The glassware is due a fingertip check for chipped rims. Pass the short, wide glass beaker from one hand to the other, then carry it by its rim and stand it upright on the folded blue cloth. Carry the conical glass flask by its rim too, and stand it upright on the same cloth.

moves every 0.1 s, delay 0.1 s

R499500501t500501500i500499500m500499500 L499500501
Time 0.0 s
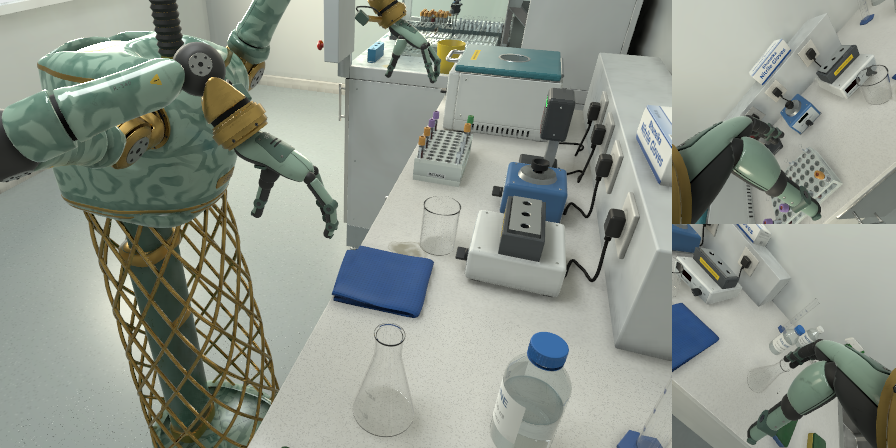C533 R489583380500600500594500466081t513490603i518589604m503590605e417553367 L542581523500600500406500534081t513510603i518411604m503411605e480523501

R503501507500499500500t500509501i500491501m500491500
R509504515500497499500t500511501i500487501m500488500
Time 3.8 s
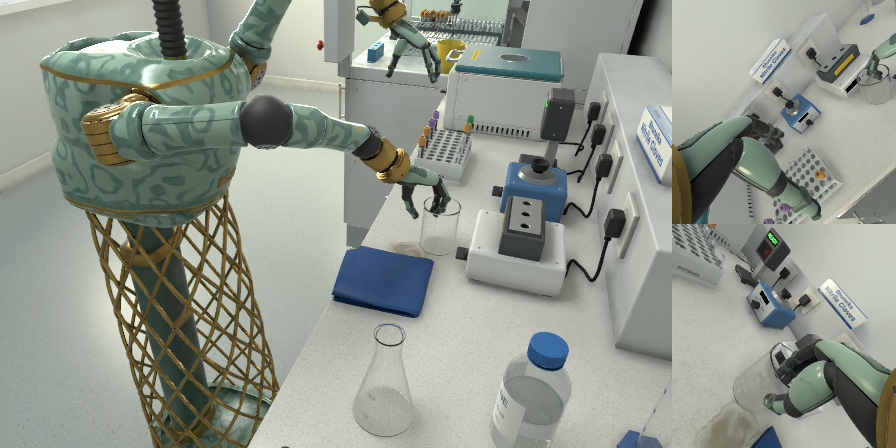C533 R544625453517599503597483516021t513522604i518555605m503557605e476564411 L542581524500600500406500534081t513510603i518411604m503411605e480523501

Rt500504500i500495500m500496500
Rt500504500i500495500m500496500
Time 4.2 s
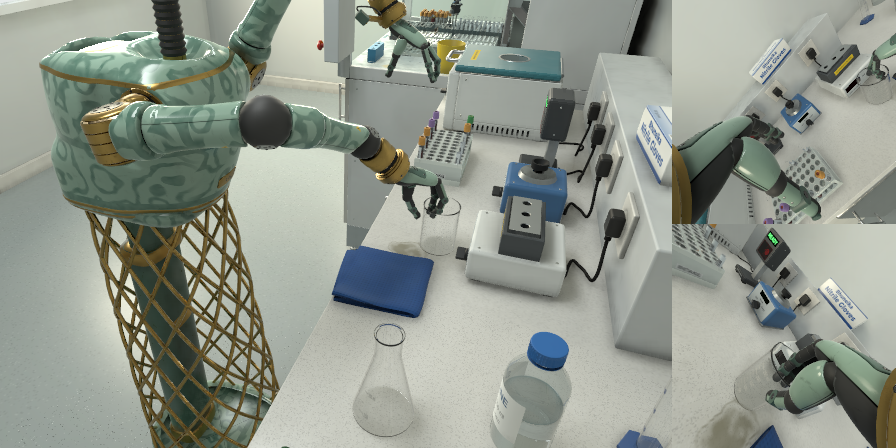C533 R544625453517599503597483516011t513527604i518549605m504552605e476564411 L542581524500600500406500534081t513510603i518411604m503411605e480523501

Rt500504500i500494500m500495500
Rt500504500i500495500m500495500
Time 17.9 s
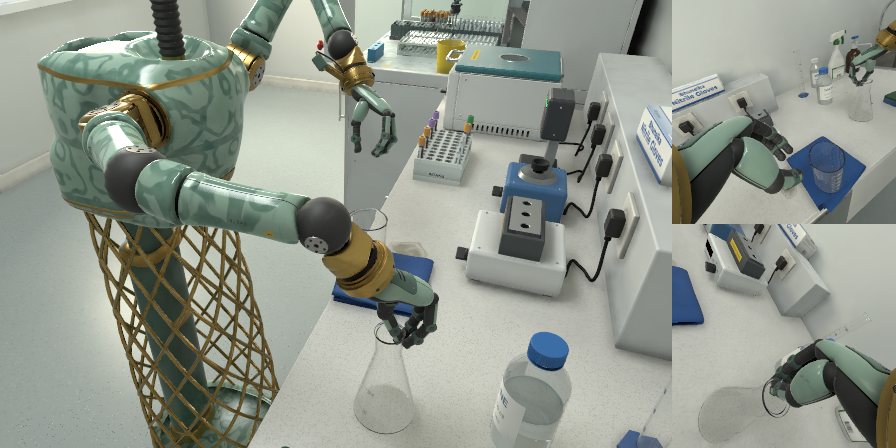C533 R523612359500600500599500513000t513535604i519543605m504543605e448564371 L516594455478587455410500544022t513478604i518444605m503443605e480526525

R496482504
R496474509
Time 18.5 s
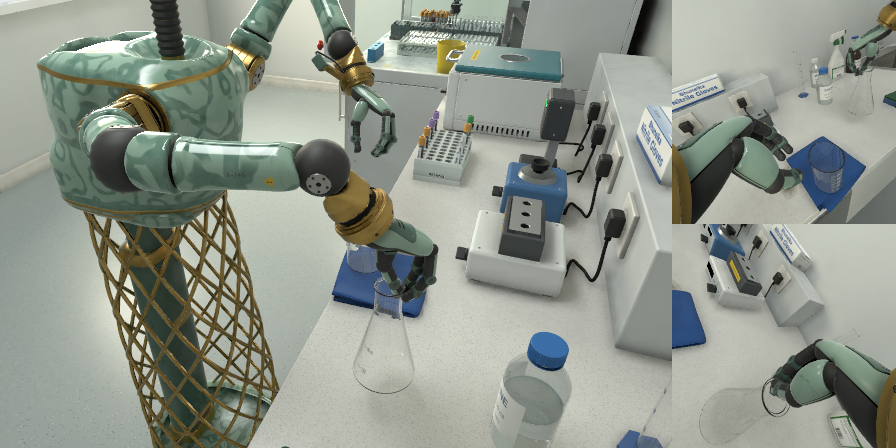C533 R523599371500600499599500513000t513535604i518543605m505543605e446557371 L515594455478587455410500544022t513478604i518444605m503443605e480526526

R507500549
R507501549t505531481
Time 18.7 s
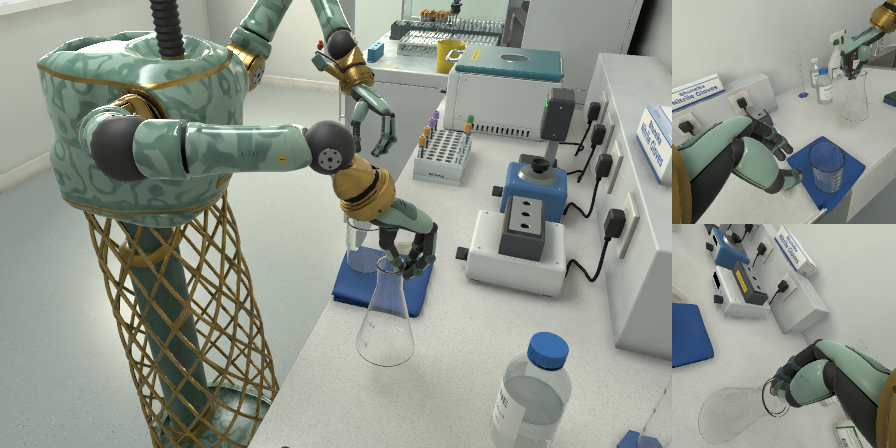C533 R525599381500600499599500513000t513535603i518543605m504542605e447554373 L515594455478587455410500544022t513478604i518444605m503443605e480526526

R506500548501500499500
R506500548
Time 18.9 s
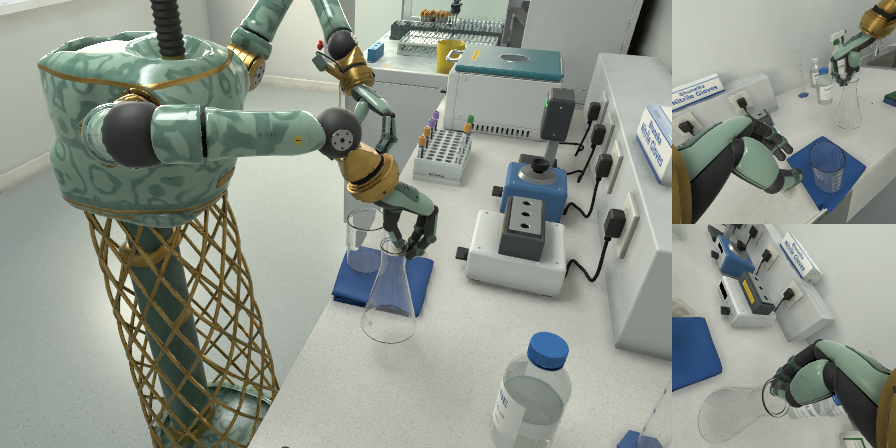C533 R527599392500600500599500513000t513535604i518543605m505542605e450551376 L516594455478587455410500544022t513478604i518444605m503443605e480526525

R506500549e520494518
R505501548
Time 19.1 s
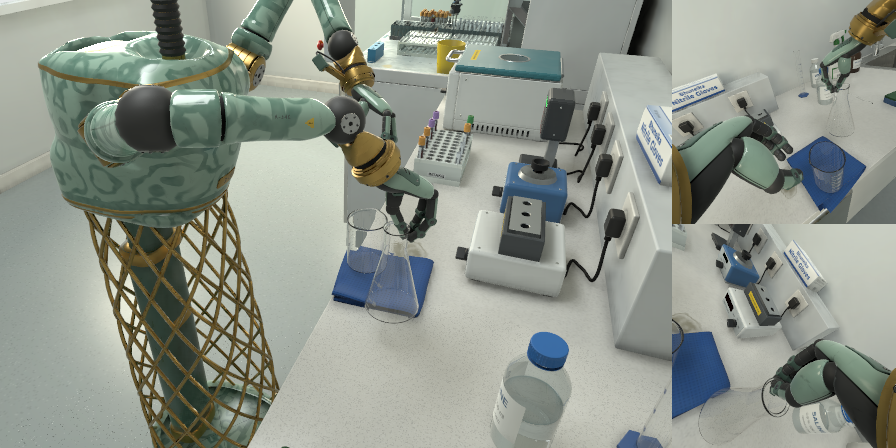C533 R528599402500600500599500513000t513535604i518543605m505542605e453549380 L516594455478587455410500543022t513478604i518444605m503443605e480526525

R505502545
R504504535
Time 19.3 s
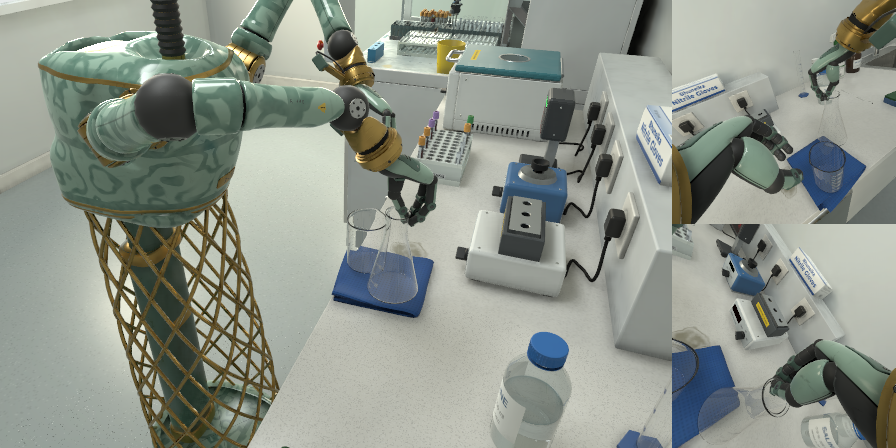C533 R530600413500600500599500513000t513535604i518543605m505542605e457547385 L516594456478587455410500543022t513478604i518444605m503443605e480526525

R502509520
R499510508
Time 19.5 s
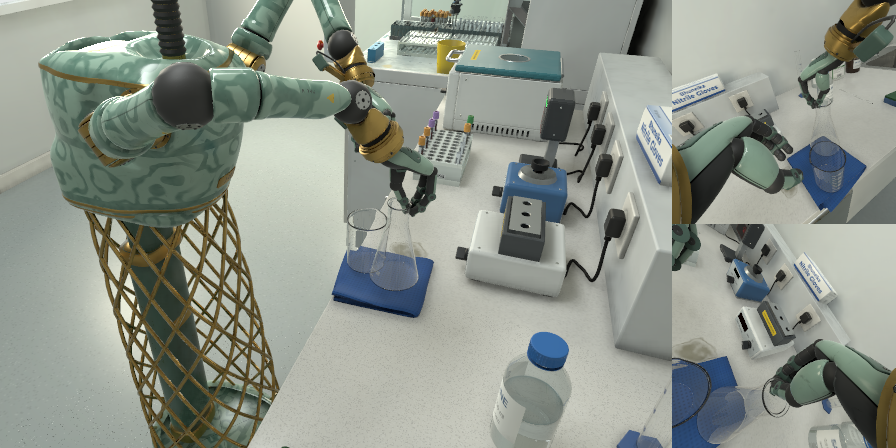C533 R531602418500600500599500513000t513535604i518543605m505542605e460547387 L516594456478587455410500543022t513478604i518444605m503443605e480526525

hold
hold
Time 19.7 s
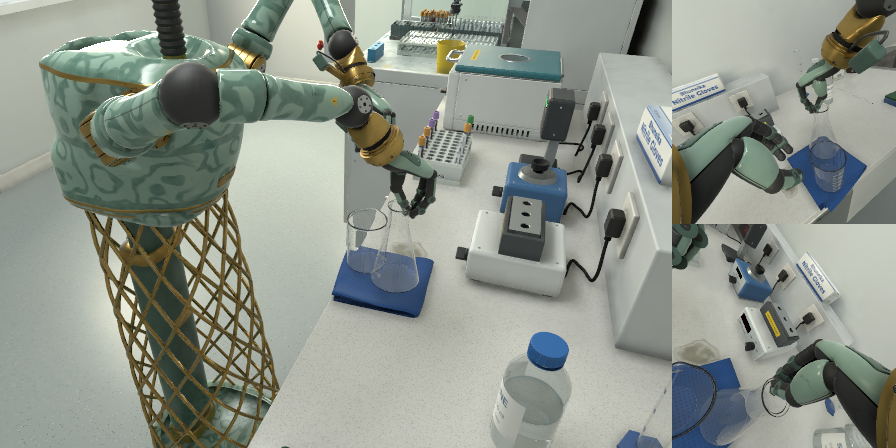C533 R531603418500600500599500513000t513535604i518543605m505542605e460547388 L516594456478587455410500543022t513478604i518444605m503443605e480526525

hold
hold
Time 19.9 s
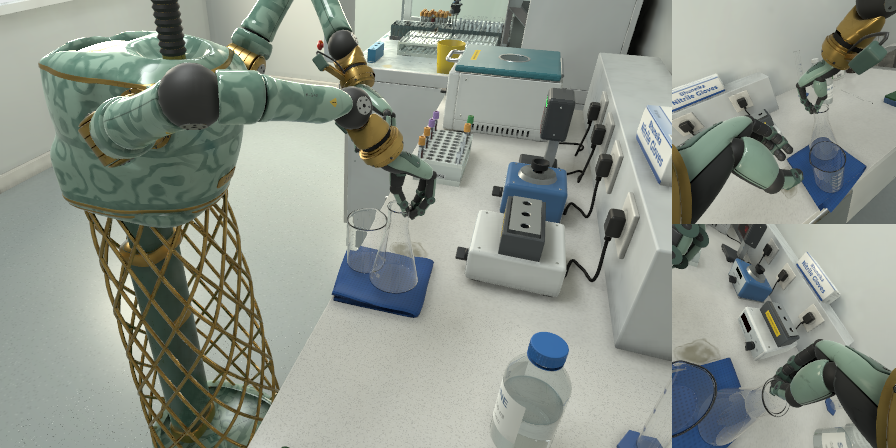C533 R531603418500600500599500513000t513535604i518543605m505542605e460547388 L516594456478587455410500544022t513478604i518444605m503443605e480526525

hold
hold
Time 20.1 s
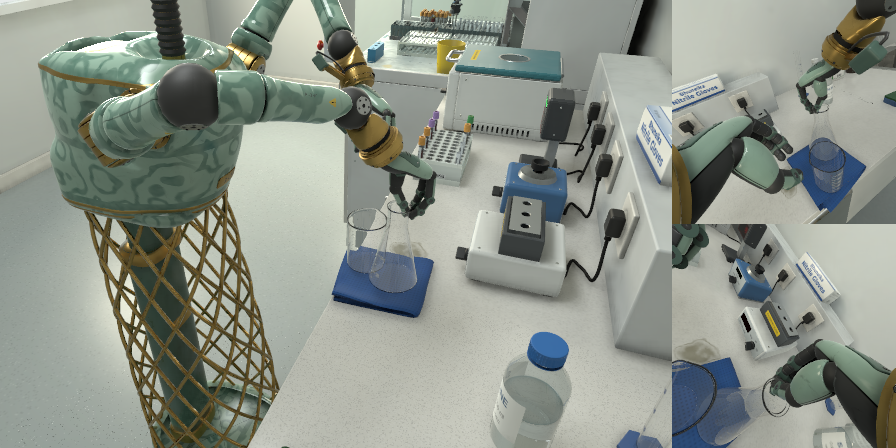C533 R531603418500600500599500513000t513535604i518543605m505542605e460547388 L516594456478587455410500544022t513478604i518444605m503443605e480526525

R498500498
hold
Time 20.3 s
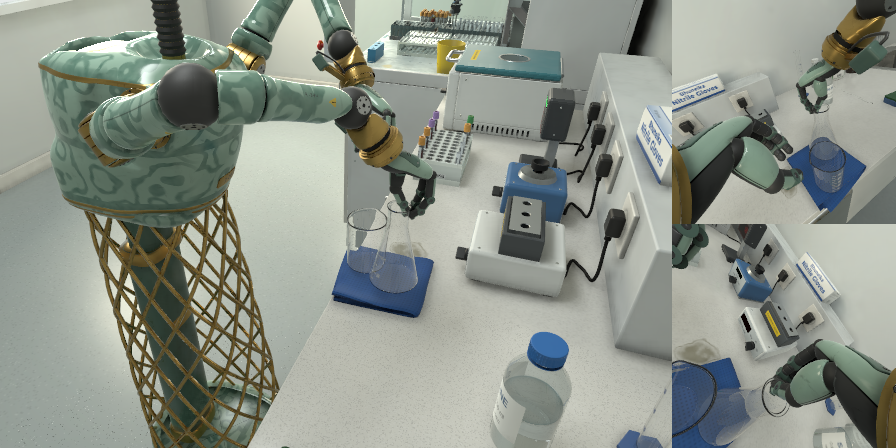C533 R531603418500600500599500513000t513535604i518543605m505542605e460547387 L516594456478587455410500544022t513478604i518444605m503443605e480526525

hold
hold
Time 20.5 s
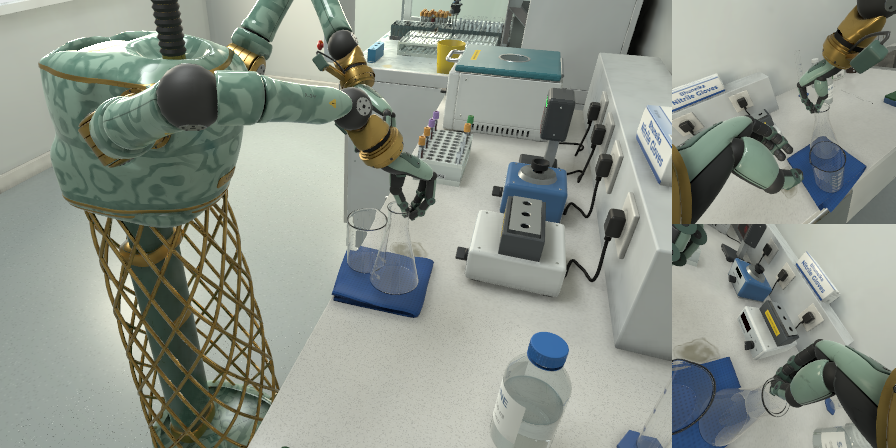C533 R531603417500600500599500513000t513535604i518543605m505542605e460547387 L516594456478587455410500543022t513478604i518444605m503443605e480526525

hold
R497505500
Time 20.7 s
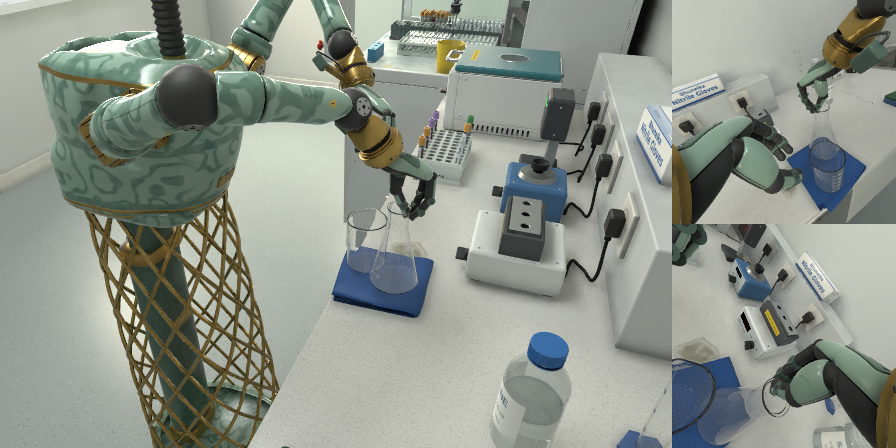C533 R531603417500600500599500513000t513535604i518543605m505542605e460547387 L516594456478587455410500543022t513478604i518444605m503443605e480526525

R497510499
R498509499
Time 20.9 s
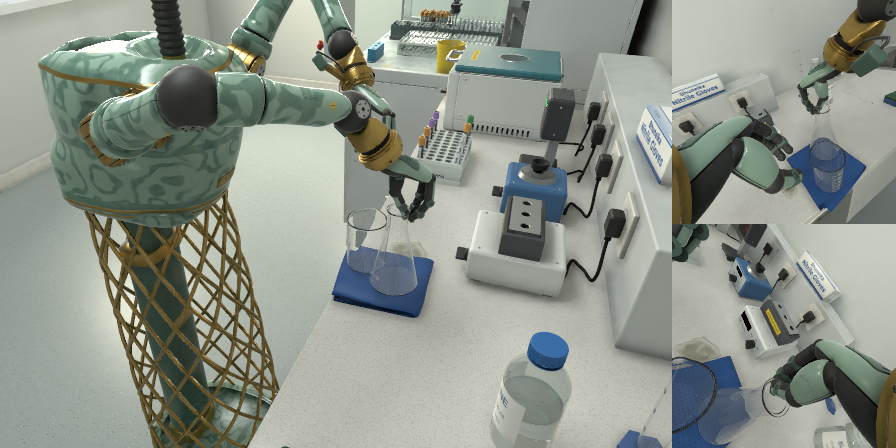C533 R531605417500600500599500513000t513535604i518543605m505542605e460548387 L516594456478587455410500544022t513478604i518444605m503443605e480526525

R498507499
hold
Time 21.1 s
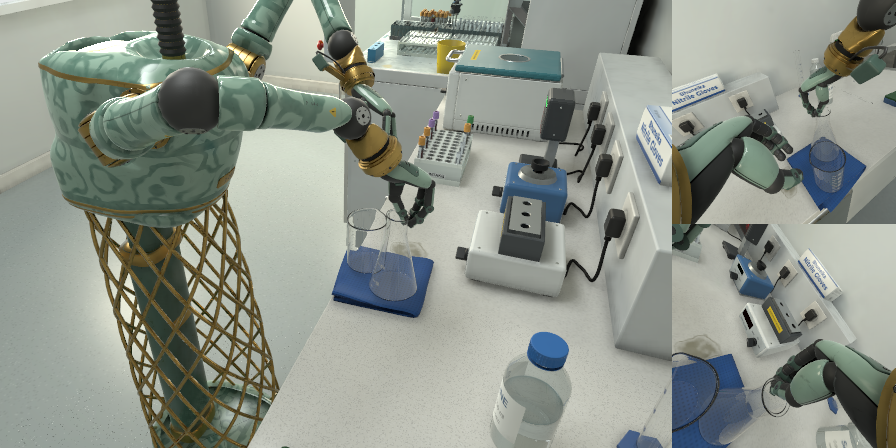C533 R531607417501600500599499513000t513535604i518543605m505542605e460548387 L516594456478587455410500543022t513478604i518444605m503443605e480526525

hold
hold
R498501500t504525487i498484491m499491495
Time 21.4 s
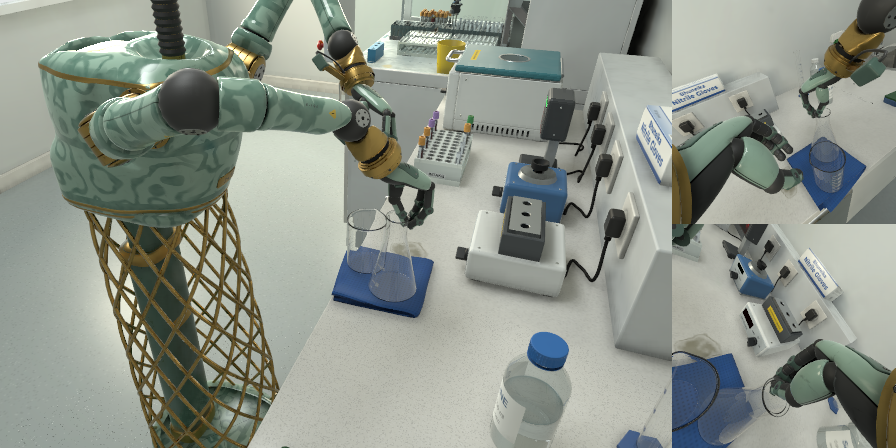C533 R531607417501600500599499513000t513535604i518543605m505542605e460548387 L516594456478587455410500543022t513478604i518444605m503443605e480526525

Rt501509497i499494498m500497499
Rt500499500i500501500m501501500
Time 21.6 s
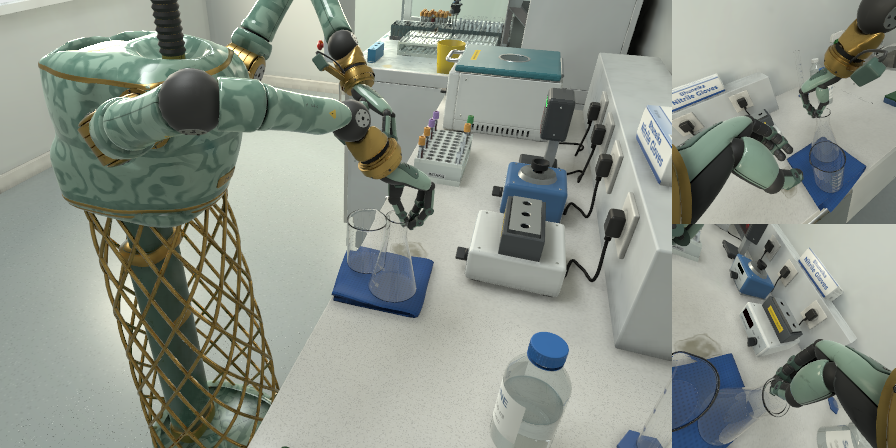C533 R530607417500600500599500513000t513534604i518544605m503542605e460548387 L516594456478587455410500543022t513478604i518444605m503443605e480526525

Rt500498500i500502500m502502500
Rt500497500i500503500m501503500
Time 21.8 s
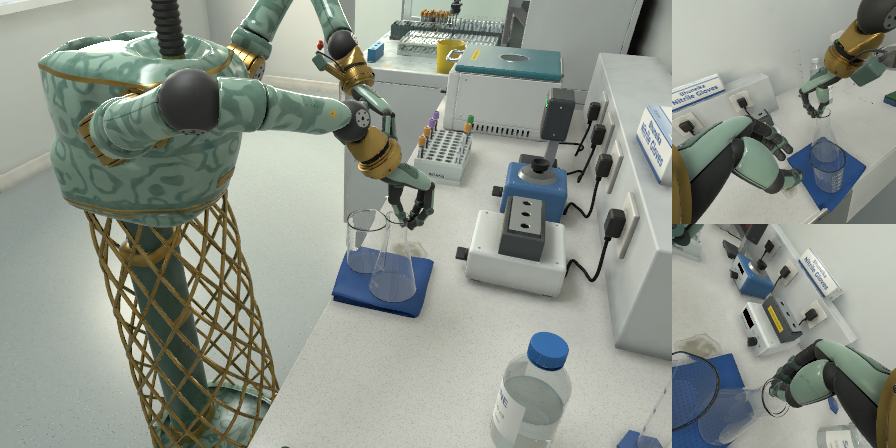C533 R530607417500600500599500513000t513533604i518545605m505544605e460548387 L516594456478587455410500543022t513478604i518444605m503443605e480526525

Rt500497500i500504500m501504500
Rt500491500i500509500m500510500
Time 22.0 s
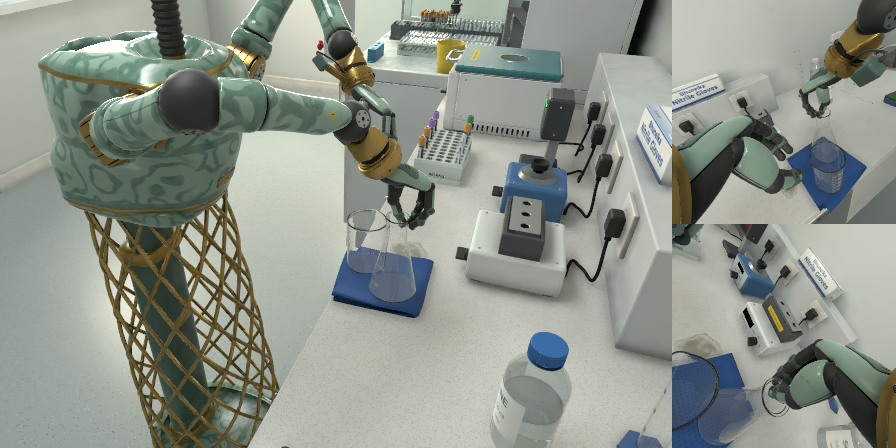C533 R531607417500600500599500513003t513531604i518547605m505546605e460548387 L516594456478587455410500543022t513478604i518444605m503443605e480526525

Rt500493500m499508500
Ri500505500
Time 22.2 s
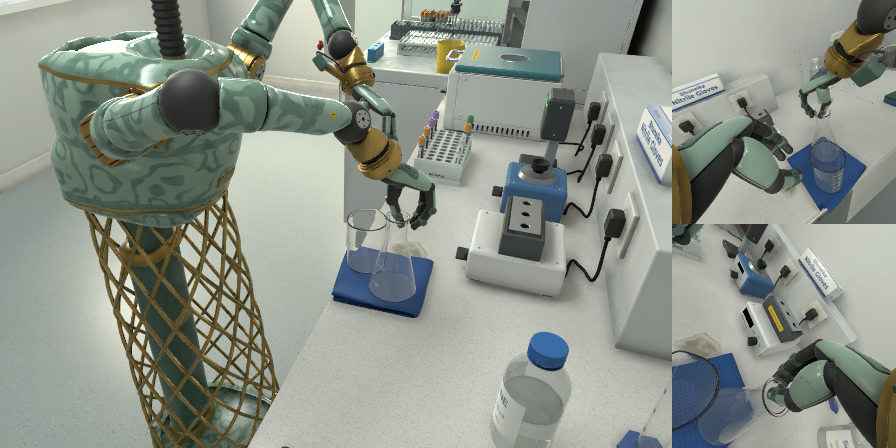C533 R531607417500600500599500513014t513526604i518553605m505552605e460548387 L516594456478587455410500544022t513478604i518444605m503443605e480526525

Rm499502500
Rm499501500
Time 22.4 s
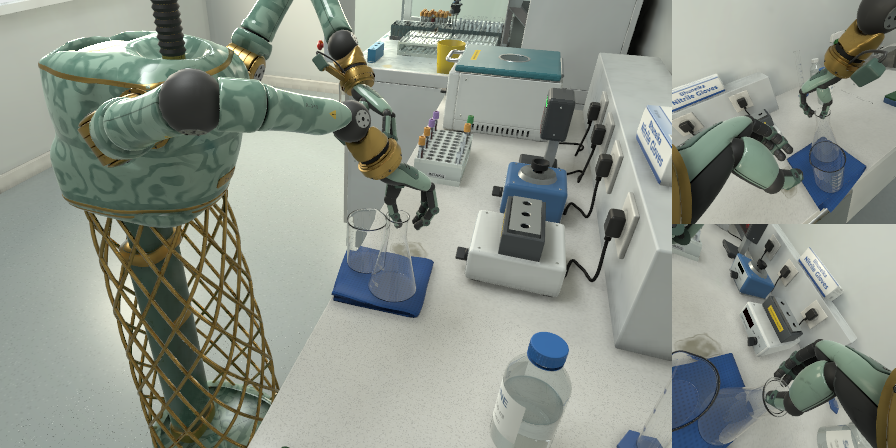C533 R530607417500600500599500513017t513524604i518554605m504554605e460548387 L516594456478587455410500544022t513478604i518444605m503443605e480526525

hold
R498498500
R498490500
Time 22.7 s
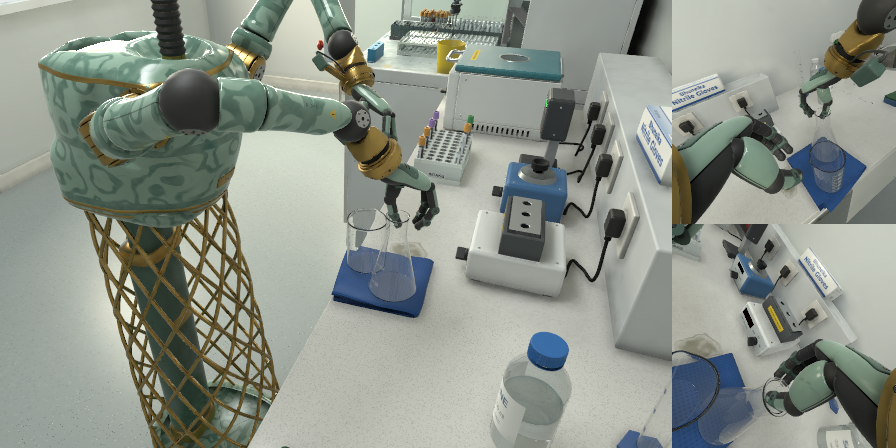C533 R530607417500600500599500513017t513524604i518554605m504554605e460548387 L516594456478587455410500543022t513478604i518444605m503443605e480526525

R497480500e498498499
R489473496e490494494
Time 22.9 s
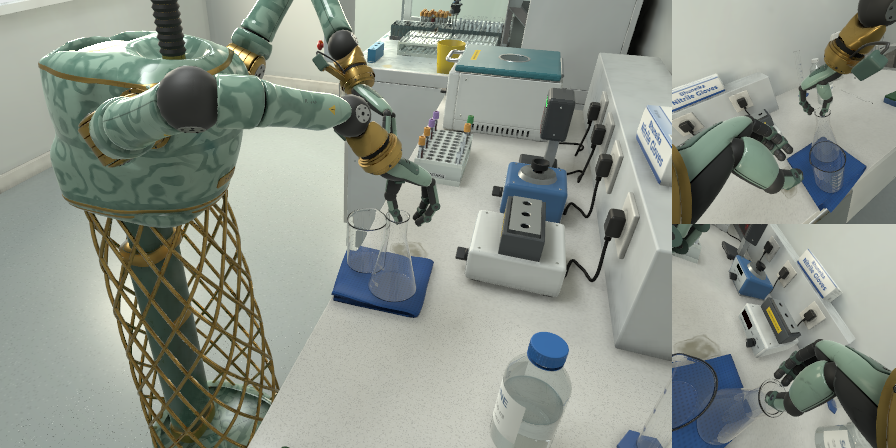C533 R530603417500600500599500513017t513524604i518554605m504554605e459547387 L516594456478587455410500544022t513478604i518444605m503443605e480526525

R479470491e482490489
R471470488e475489486
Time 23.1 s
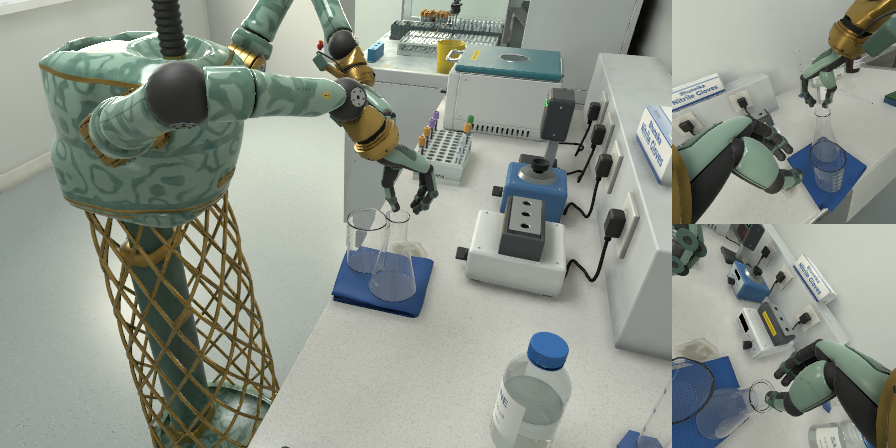C533 R526596415501600500599499513017t513524604i518554605m504554605e454544384 L516594456478587455410500544022t513478604i518444605m503443605e480526525

R466471485e472491484
R466474485e472495485
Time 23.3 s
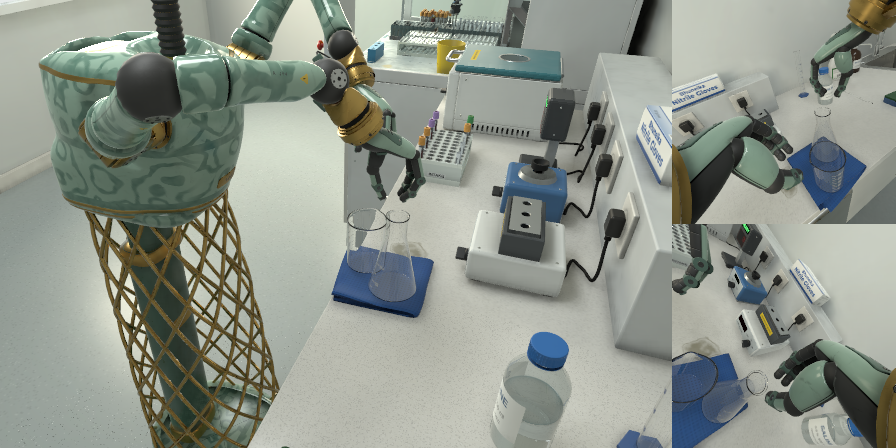C533 R519589412501600500599499513017t513524604i518554605m504554605e447542380 L516594456478587455410500544022t513478604i518444605m503443605e480526525

R470477487
R478483490
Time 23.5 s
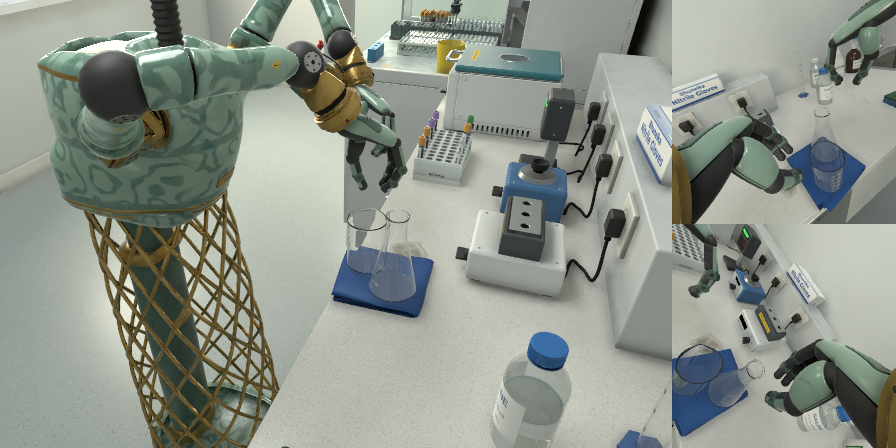C533 R513584409501600500599499513017t513524604i518554605m504554605e441541377 L515594456478587455410500544022t513478604i518444605m503443605e480526525

R486489494
R493495498
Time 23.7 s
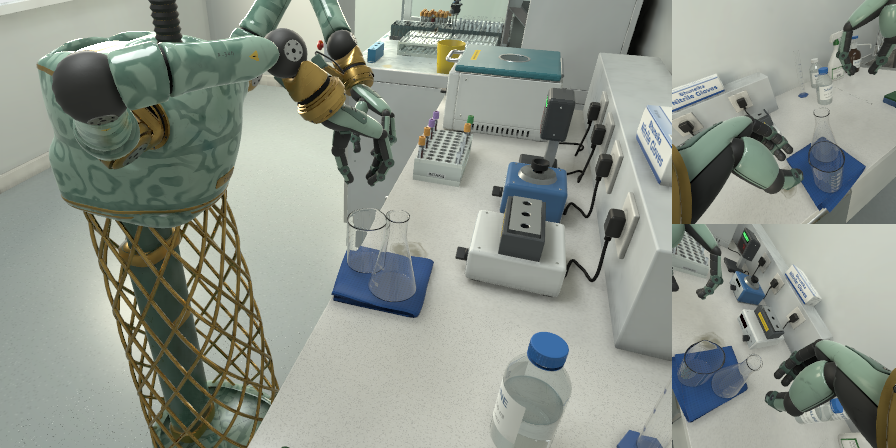C533 R509581407501600500599499513017t513524604i518554605m504554605e438541376 L515594455478587455410500544022t513478604i518444605m503443605e480526525

hold
hold
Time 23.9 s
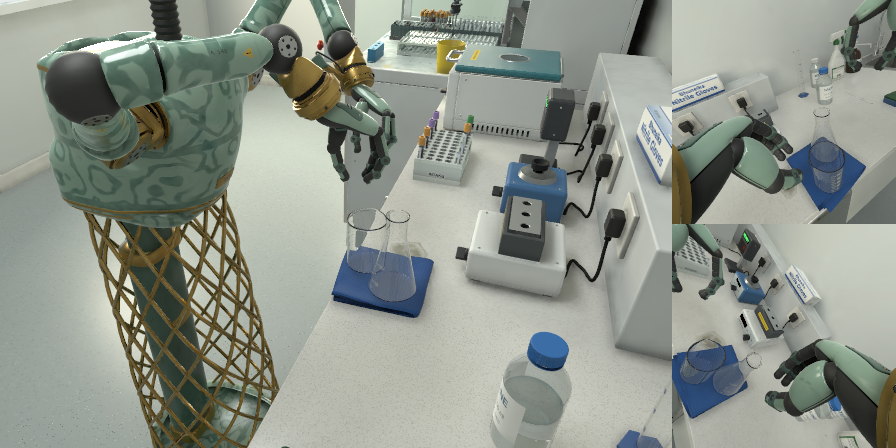C533 R509581407501600500599499513017t513524604i518554605m504554605e437541376 L516594455478587455410500543022t513478604i518444605m503443605e480526525

hold
hold
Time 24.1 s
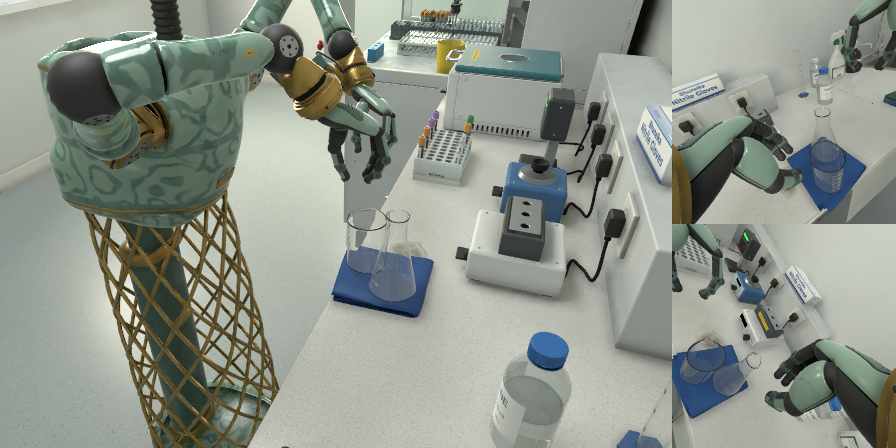C533 R509581407500600500599500513017t513524604i518554605m504554605e437541376 L516594456478587455410500543022t513478604i518444605m503443605e480526525

hold
hold
